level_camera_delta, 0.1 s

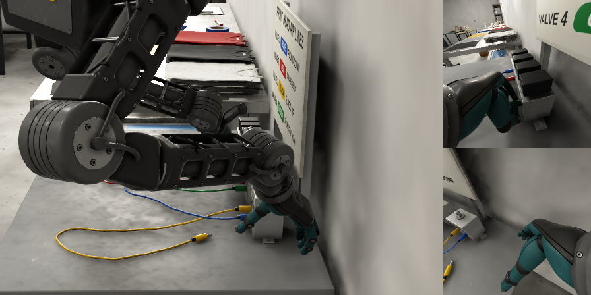R 102 564 1197, -34 85 41, 93 26 24, 96, tips 15 -12 123, 21 106 124, 4 106 125, -13 107 122. L 52 635 1756, 42 90 7, 15 1 -99, 0, tips 12 -36 105, 19 -57 108, 6 -45 63, -10 -43 55. Base. Camera 666, 1 32 95, 100 -2 0

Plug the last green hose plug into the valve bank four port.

R504499501500500500500 L499498500500501498501t507482488i504519486m500500500r500501501 B500500499
